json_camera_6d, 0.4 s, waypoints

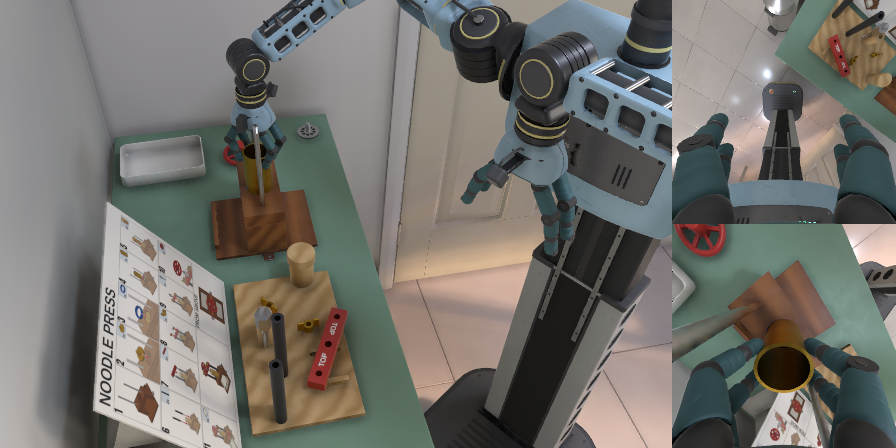R -166 -146 1382, -1 71 70, 91 29 -29, 40, tips 19 -28 131, 19 28 131, -19 30 131, -19 -30 131. L 241 -15 881, 0 71 71, -70 -50 50, 112, tips 19 66 131, 19 -66 131, -19 -66 131, -19 66 131. Base. Camera 1083, 1 -71 -71
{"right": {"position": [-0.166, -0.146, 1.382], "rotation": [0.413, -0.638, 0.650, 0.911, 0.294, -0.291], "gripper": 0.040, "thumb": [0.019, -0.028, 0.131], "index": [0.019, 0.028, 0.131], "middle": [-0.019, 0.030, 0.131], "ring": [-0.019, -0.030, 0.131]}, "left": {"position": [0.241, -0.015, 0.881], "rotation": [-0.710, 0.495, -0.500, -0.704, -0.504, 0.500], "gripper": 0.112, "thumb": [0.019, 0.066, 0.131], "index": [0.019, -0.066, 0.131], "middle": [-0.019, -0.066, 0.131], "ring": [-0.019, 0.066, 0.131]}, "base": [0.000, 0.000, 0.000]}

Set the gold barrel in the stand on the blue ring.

{"right": {"position": [-0.165, -0.146, 1.381], "rotation": [0.413, -0.638, 0.650, 0.911, 0.294, -0.290], "gripper": 0.057, "thumb": [0.019, -0.037, 0.131], "index": [0.019, 0.037, 0.131], "middle": [-0.019, 0.038, 0.131], "ring": [-0.019, -0.038, 0.131]}, "left": {"position": [0.242, -0.015, 0.881], "rotation": [-0.710, 0.495, -0.500, -0.704, -0.505, 0.500], "gripper": 0.112, "thumb": [0.019, 0.066, 0.131], "index": [0.019, -0.066, 0.131], "middle": [-0.019, -0.066, 0.131], "ring": [-0.019, 0.066, 0.131]}, "base": [0.000, 0.000, 0.000]}
